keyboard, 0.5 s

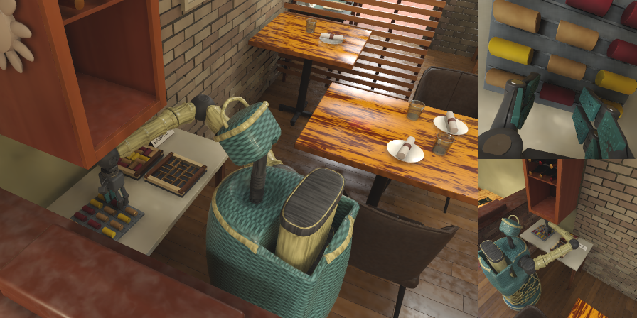R -441 1153 1093, 0 100 0, -87 0 49, 59. Base. Camera 1202, 3 64 77, 100 -5 0

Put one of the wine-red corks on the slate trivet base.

> d1 f1 x20
